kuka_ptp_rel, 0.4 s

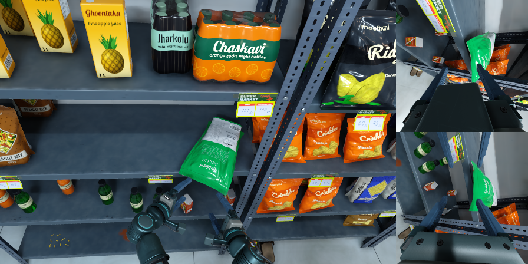R joints -37 3 26 -41 -34 159, 605 137 939, 88 21 -42, 46 -29 84, 72. L joints 24 28 60 62 -64 15, 668 236 939, 72 -55 -42, 36 -22 91, 72. Torso joints 550. Camera 181 290 1781, 67 -10 -74, -7 -99 8

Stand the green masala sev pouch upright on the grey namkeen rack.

R: PTP_REL {A1 5.07, A2 4.4, A3 4.2, A4 5.18, A5 6.17, A6 -9.31}
L: PTP_REL {A1 -3.03, A2 6.4, A3 6.1, A4 1.99, A5 4.61, A6 0.85}
